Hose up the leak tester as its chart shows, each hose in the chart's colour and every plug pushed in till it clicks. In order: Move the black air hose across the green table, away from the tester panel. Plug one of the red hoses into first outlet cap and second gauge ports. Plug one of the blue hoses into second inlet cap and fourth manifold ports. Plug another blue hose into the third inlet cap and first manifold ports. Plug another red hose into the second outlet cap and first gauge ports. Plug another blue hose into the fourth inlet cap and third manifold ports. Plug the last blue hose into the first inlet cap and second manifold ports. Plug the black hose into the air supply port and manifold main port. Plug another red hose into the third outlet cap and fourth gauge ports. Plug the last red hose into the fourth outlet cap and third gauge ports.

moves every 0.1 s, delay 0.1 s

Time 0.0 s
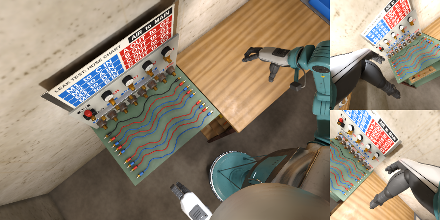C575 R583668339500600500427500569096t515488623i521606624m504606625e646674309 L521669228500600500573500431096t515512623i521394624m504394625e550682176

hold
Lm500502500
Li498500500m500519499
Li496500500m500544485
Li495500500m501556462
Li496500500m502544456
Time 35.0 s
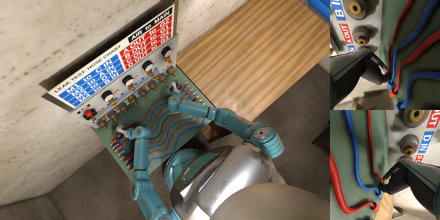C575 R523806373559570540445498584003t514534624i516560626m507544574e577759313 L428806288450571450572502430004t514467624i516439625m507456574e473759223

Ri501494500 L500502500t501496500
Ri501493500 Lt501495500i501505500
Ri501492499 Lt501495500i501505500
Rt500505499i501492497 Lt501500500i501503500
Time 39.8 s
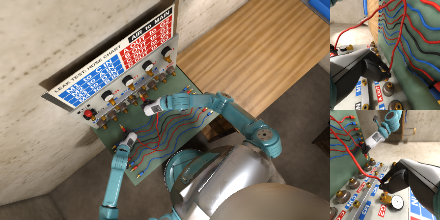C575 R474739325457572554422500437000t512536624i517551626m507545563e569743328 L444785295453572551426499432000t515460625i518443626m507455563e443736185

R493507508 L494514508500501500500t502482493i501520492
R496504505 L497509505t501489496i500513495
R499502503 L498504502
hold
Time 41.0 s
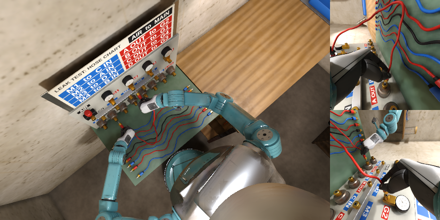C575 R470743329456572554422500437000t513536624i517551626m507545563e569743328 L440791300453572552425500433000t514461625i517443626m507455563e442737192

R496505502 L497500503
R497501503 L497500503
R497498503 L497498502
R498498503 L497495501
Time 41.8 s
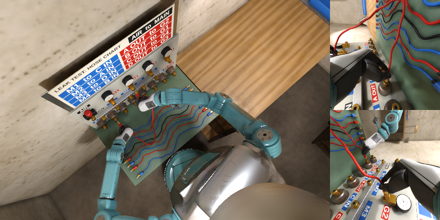C575 R468743331456572554422500437000t513536624i517551626m507545563e568742328 L438790302453572552425499433000t514461625i517443626m507455563e442735193

R501492501t503513496i502488495
R500497501t503511497i501491497m500500501
Rt503509498i501493498m500500502
Rm500499503
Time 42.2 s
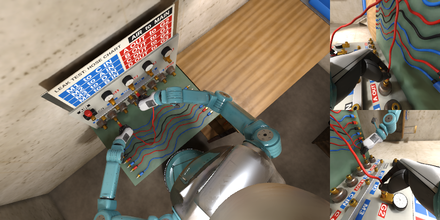C575 R469740331456572554422500437000t513535625i517551626m507545563e567741329 L438789302453572552425499433000t514461625i517443626m507455563e442735193

Ri501492497m500499503
Rt503511497
Ri501492497m500500502
Rt503513497i502492497
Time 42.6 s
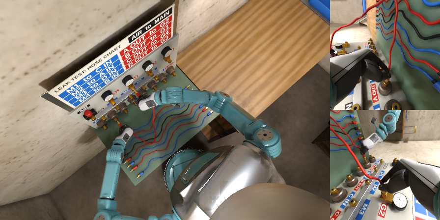C575 R469740331456572554422500437000t513534625i517550625m507544566e567741329 L438789302453572552425499433000t514461625i517443626m507455563e442735193

Rm500500502
Rt503514497i502491497
Rt503515496i501489496m499500500 L499500501t502486496i502515495
R499500502t502516495i501488495m500500498 L498500502t502486495
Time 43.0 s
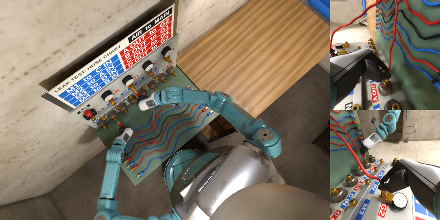C575 R469740331456572554422500437000t514535625i518550625m507544568e567741329 L438789302453572552425499433000t514461625i517443626m507455563e442735193

R497501504t502517495i501486494 L497500504t502485495i502516494
R495501506t503517495i502485494m500501497 L495500505t503482493i503519492
R495500508t503513496i502487495m500500499 L493499506t503479492i503522491
R494500508t503511497i502489496m500500501 L493499507t503476490i503524489
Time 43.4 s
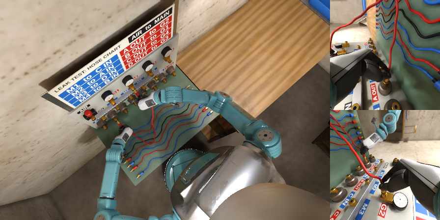C575 R468740332456572554422500437000t513537625i517552626m506544565e567741329 L438790302454572551425499433000t515461625i519443626m507455563e441735194

R495501507m500499503 L494499507501500500500t502474488i501527487
R496501507m500500503 L496501505t503471487i503529486
Rt503512497i502488496m500500503
Rt503513496i502487495
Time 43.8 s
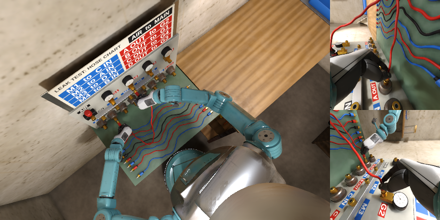C575 R467740333456572554422500437000t513536625i517552626m506544568e566740329 L437789303454572552425500433000t514461625i517444626m507455563e441735195

Rt503515496i502485495
hold
Rt502517495i501484494m500500499
hold
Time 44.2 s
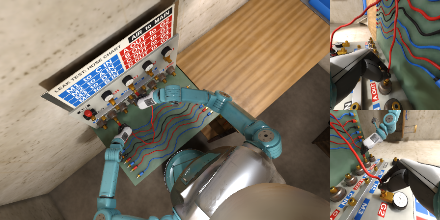C575 R467740333456572554422500437000t515536626i520551626m506544569e566740329 L437789303454572552425500434000t514461625i516444626m507455563e441735195

hold
Rt499518494i495486494m500500499
Rt499520493i494486494
Rt499521493i494485493m500500499
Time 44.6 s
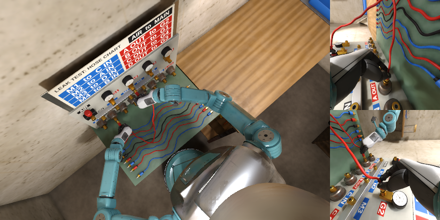C575 R467740334456572554422500437000t518536626i525549625m506544568e566740329 L437790303454572552425500434000t514461625i516444626m507455563e441735195

Rt501521492i497482492m500500499
Rt504522492i503481491
Rt505523491i504480490m500500499
Rt504524491i503479490m500500499
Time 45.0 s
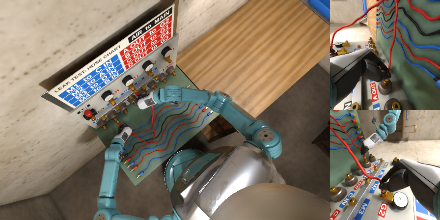C575 R467740333456572554422500437000t513537625i518549625m506544567e566740329 L437789303454572552425500434000t514461625i516444626m507455563e441735195

Rt505525490i504478489m500500498
hold
Rt505527489i504476488
hold
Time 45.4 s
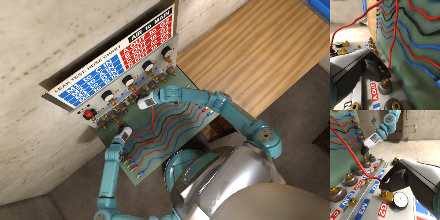C575 R467741333456572554422500437000t512537625i517549625m506544565e566740329 L437789303454572552425500434000t514461625i516444626m507455563e441735195

Rt506529488i505475487m500501499 L495500505t505468485i506532484
R494500509t506530487i505474486 L493499507t506464482i507535480
R492500513t506531486i505473485 L491499509t506464481i507536479
R490501517t505532486 L488498511i507536479
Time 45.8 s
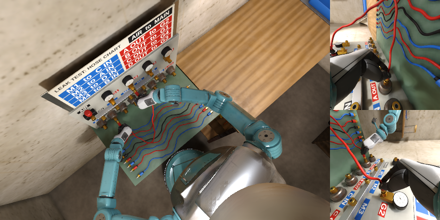C575 R467740333456572554422500437000t513537625i518548625m506545564e566740329 L437789303454572552425500434000t514461625i517444626m507455563e441735196

R490502519t506533485i506472484 L485498513
R488502522501500501500 L484498515
R487502525t506535484i506471483 L482497517
R495504506499500499500t506536483i506470482 L496504505499500499500 B500500500
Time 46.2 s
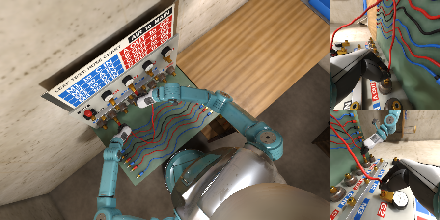C575 R467740334456573553423500436000t513537625i518547624m506545564e565739329 L436789304455573551425500434000t515461624i517444626m507455563e441734197

hold
Rt506537482i506468480m500500499
R495503507t507538481
Rt507539480i507467478
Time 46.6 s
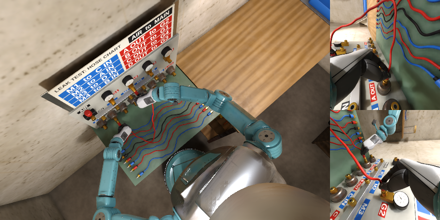C575 R467740334457574552423500436000t513537625i518547624m506545564e565739330 L437790303456574550425500434000t514461624i517444626m507455563e441734197

hold
hold
hold
R497504504502501502500 L497501503t506465482i507535480
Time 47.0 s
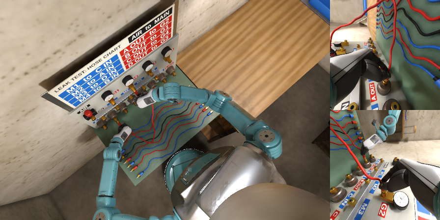C575 R467740334457574552423500436000t513537625i518547624m506545563e565739329 L437790303456574550425500434000t514461624i516444626m507455563e441734197

R499504502503501503500 L499501501t504478490i504523489m500501503
R500503500 L499501500t502498498i500503497m500501507
R500503500t507539480m500500499 Lt501510500i499492499m500502509
Rt505529487i504477487m500499502 Lt502512500i499491499m499500508
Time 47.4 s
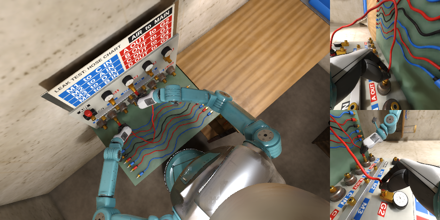C575 R467741334455571554422499437000t513537625i517548624m506545563e567740329 L437790303455574551425500434000t514462624i516443625m507456567e441734196

R499502501t503508496i500499498m500499507 Lt501512500i499490500
Rt503493499i498515501 L502501499501501501500t500506500i499494500m500500502
Rt503491499i498518500m500500506 L505502498t500501500i500499500m500500502
Rt503490500i497519501m500500506 Lm500500501
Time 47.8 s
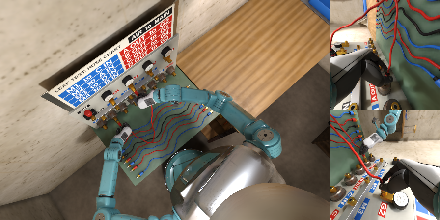C575 R467741334455571554423500437000t513535624i517555625m506544570e567740329 L437790303455573552424500435014t515473624i515433625m506456573e441734196

Rt501494500i498510500m500499504
R500500500t500499500i499502500m500500502 Lt500499500
Ri500498500m500500501
hold
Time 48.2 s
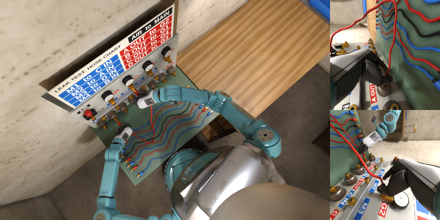C575 R467741334455571554423500437012t515528624i515567625m507543574e567740329 L438790303455573552424500435012t515472624i515434625m506457574e441735195

hold
hold
Li500499500
L501499500t500496500i500503500
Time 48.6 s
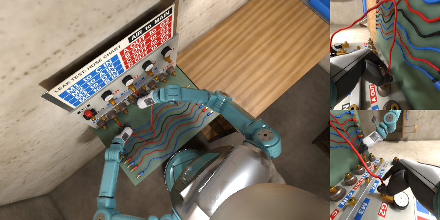C575 R467741334455571554423500437011t515529624i515565625m507543574e567740329 L438790303455573552424500435012t515472624i515434625m506457574e441735195

L501499501
Lt500496500
L499500501t500496500i500503500
Li500503500
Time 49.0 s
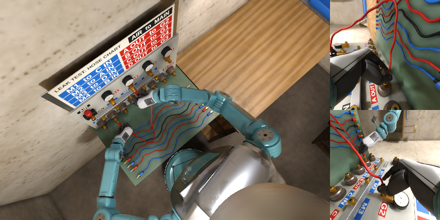C575 R467741334455571554423500437011t515529624i515565625m507543574e567740329 L438790303455573552424500435006t515468624i515437625m506456574e441735195

Lt500497500i500503500
Lt499497500i500504500
Lt499497500i500504500
L500499501t500496500
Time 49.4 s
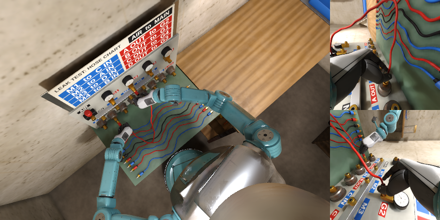C575 R467741334455571554423500437011t515529624i515565625m507543574e567740329 L438790303455573552424500435001t515465624i516440625m506456574e441735195

L498498502t500501500i500504500
L496497504i500504500
L494497506t500494498i501505498
L492497507t500492498i501505498m500500498
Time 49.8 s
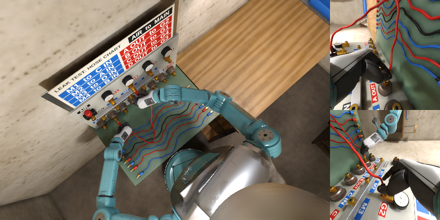C575 R467741334455571554423500437011t515529624i515565625m507543574e567740329 L437789304456573552424500435000t516465624i516444626m506456574e441734196

L489495508501500501500
L487494510m500500497
L487495510
L488497509
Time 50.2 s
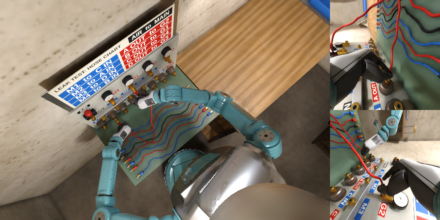C575 R467741333455571554423500437011t515529624i515565625m507543574e567740329 L435787306455573552424500435000t518462624i516443625m506456572e441734198

L497502503
hold
Lt500496499i500504499m500500499
Li501506498
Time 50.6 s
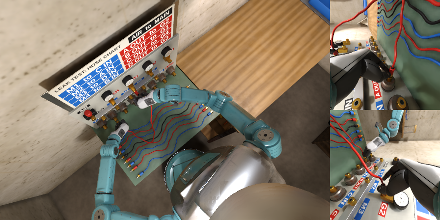C575 R467741334455571554423500437011t515529624i515565625m507543574e567740329 L433787307455572552424500435000t516458623i516445625m506456571e440733199

Lt500495498
Li501507497m500500499
L500501498t500500499i500503498m500500501
L502500498t500508501i499495500m500500502
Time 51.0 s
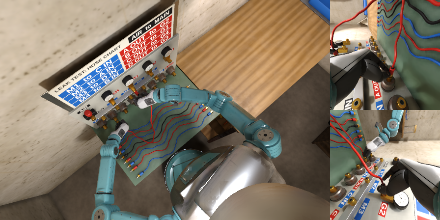C575 R467741334455571554423500437011t515529624i515565625m507543574e567740329 L433787307455572552424500435000t515457622i516446624m506456570e440733199

Lt500514502i499490501
Lt500513502i499489502m500500502
L500499500i499491501m500500502
L501500500i500496500
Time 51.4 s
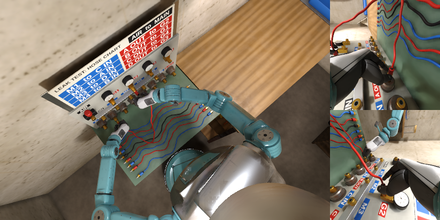C575 R467741334455571554423500437011t515529624i515565625m507543574e567740329 L434787307455573552424500435008t515470624i516436625m506456573e440733199

L505502496i500499500
L509506492m500500501
L510508490
L510508491
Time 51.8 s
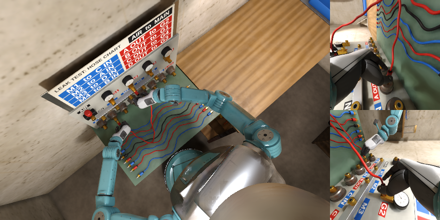C575 R467741334455571554423500437011t515529624i515565625m507543574e567740329 L436789305455573552424500435012t515472624i516434626m506456574e441734197

L506505495
hold
hold
L499500500t500497500i500503500
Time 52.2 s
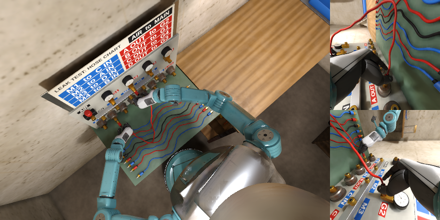C575 R467741334455571554423500437011t515529624i515565625m507543574e567740329 L438791303455572552424500435012t515472624i516434626m506456574e441735195

L499500501t500495500i500505500
L498500501t500495500i500505500
L499500502t500495500i500506500
Lt500495500i501506500
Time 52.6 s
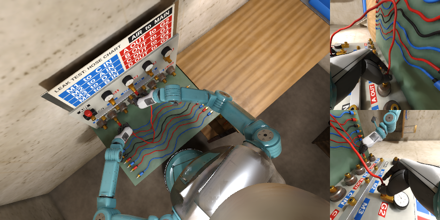C575 R467741334455571554423500437011t515529624i515565625m507543574e567740329 L438791303455572552424500435005t515467625i516439626m506456574e441735195

Lt500495500i501506500
Lt500495500i501506500
Lt499500500i500505500
L499499501t501487496i502513495m500500499
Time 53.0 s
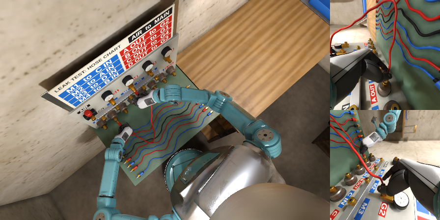C575 R467741334455571554423500437011t515529624i515565625m507543574e567740329 L438791303455573552424500435000t516464625i516444626m506456574e441735196

L498498502t502475490i504525489m500500497
L496497504t504464482i507534480
L493496506t504463481i507536479m500500497
L490495508m500500497
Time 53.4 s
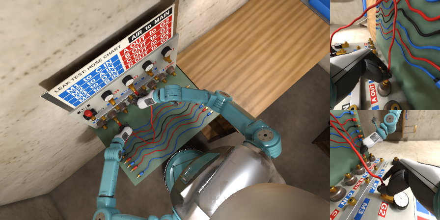C575 R467741334455571554423500437011t515529624i515565625m507543574e567740329 L438790304456573552424500435000t516462624i517446626m506456572e441735196

L487494511m500500497
L487493512m500500497
L486491513m500500497
L486488511t499471484i506530481m500500497
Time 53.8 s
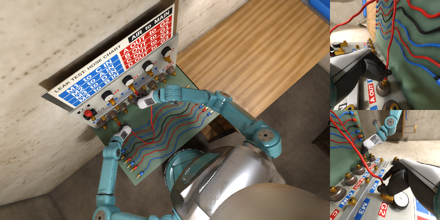C575 R467741334455571554423500437011t515529624i515565625m507543574e567740329 L436791305457575551424499436000t522455622i518451624m506456568e441734198

Lm500500497
Lm500500497
Lm500500497
Lm500499498
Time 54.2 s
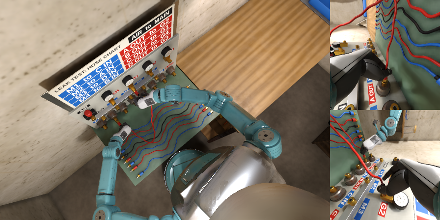C575 R467741333455571554423500437011t515529624i515565625m507543574e567740329 L436791305457575550423499436000t524455622i518451624m506456565e441734199

hold
Lm500499499
hold
L487488510t497473485
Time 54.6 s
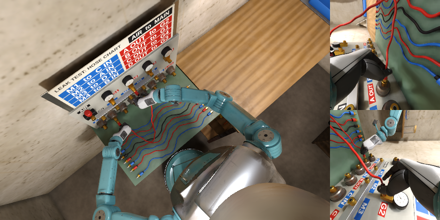C575 R467741333455571554423500437011t515529624i515565625m507543574e567740329 L436791305457575550423499436000t524454622i518450625m506455563e441734199

L492492506t496478489i505525486m500500501
L498498501t493496497i501507495m500501505
L500499500t491513501i498489500m500502510
L500499500t491518503i498485501m500501506
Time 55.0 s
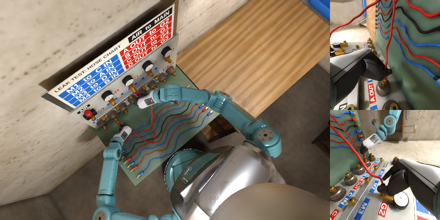C575 R467741334455571554423500437011t515529624i515565625m507543574e567740329 L436791304456573552424500435000t523455622i517449624m506456565e441735197

Lt492517503
Li499490501m500500502
L502497498i500497500m500501503
L505493494t500501500
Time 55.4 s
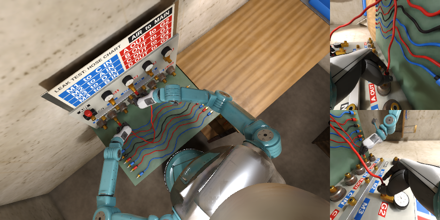C575 R467741334455571554423500437011t515529624i515565625m507543574e567740329 L436791305455573552424500435012t515472625i515434625m506456571e441735197

L506493494t500499500m500500502
hold
hold
hold
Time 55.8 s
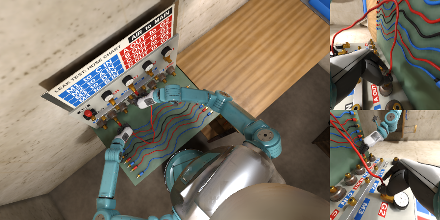C575 R467741334455571554423500437011t515529624i515565625m507543574e567740329 L438789303455573552424500435011t515472625i515434625m507457574e441734195

L500500500
hold
hold
hold
